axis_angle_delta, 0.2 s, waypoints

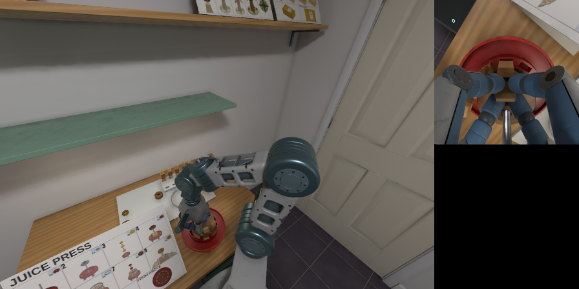R 347 -5 167, 0 0 -100, 99 -14 0, 14, tips 0 -17 156, 16 0 157, 0 16 157, -16 0 157. Base. Camera 14 114 781, 69 -46 -55, -55 -83 0

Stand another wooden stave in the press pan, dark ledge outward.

position: 0.1 0.0 -0.5; rotation: -0.16 0.34 0.93 0.1; gripper: 0.0; thumb: 0.0 1.1 -0.6; index: -1.8 0.0 -1.1; middle: 0.0 -1.8 -1.1; ring: 1.9 0.0 -1.1
base: 0.0 0.0 0.0
